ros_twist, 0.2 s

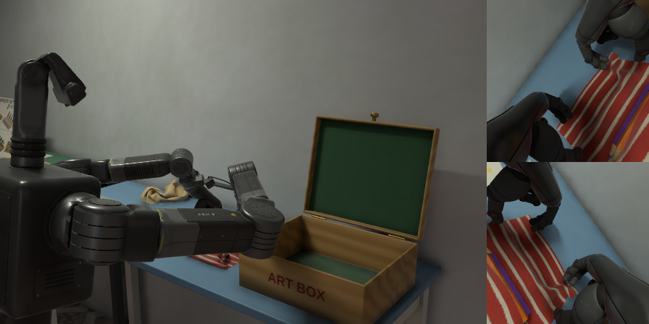R 632 -79 36, -19 -8 -98, 91 37 -20, 44, tips 14 17 124, 24 76 125, 6 77 126, -10 40 66, -22 39 60. L 634 80 35, -19 8 -98, -91 36 20, 47, tips 15 -16 124, 24 -77 126, 7 -77 125, -10 -40 66, -21 -39 60. Base. Camera -420 -942 615, 75 62 -25, 63 -77 -1

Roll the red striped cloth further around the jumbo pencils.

right_twist: {linear: {x: 0.001, y: 0.001, z: -0.033}, angular: {x: 0.00, y: 0.01, z: -0.01}}
right_gripper: {position: 0.045}
right_thumb: {thumb_x: 0.000, thumb_y: 0.000, thumb_z: 0.000}
right_index: {index_x: 0.000, index_y: 0.000, index_z: 0.000}
right_middle: {middle_x: 0.000, middle_y: 0.000, middle_z: 0.000}
right_ring: {ring_x: 0.000, ring_y: 0.000, ring_z: 0.000}
right_little: {little_x: 0.000, little_y: 0.000, little_z: 0.000}
left_twist: {linear: {x: -0.002, y: 0.001, z: -0.032}, angular: {x: 0.02, y: 0.01, z: 0.00}}
left_gripper: {position: 0.046}
left_thumb: {thumb_x: 0.000, thumb_y: 0.000, thumb_z: 0.000}
left_index: {index_x: 0.000, index_y: 0.000, index_z: 0.000}
left_middle: {middle_x: 0.000, middle_y: 0.000, middle_z: 0.000}
left_ring: {ring_x: 0.000, ring_y: 0.000, ring_z: 0.000}
left_little: {little_x: 0.000, little_y: 0.000, little_z: 0.000}
cmd_vel: {linear: {x: 0.000, y: 0.000}, angular: {z: 0.00}}
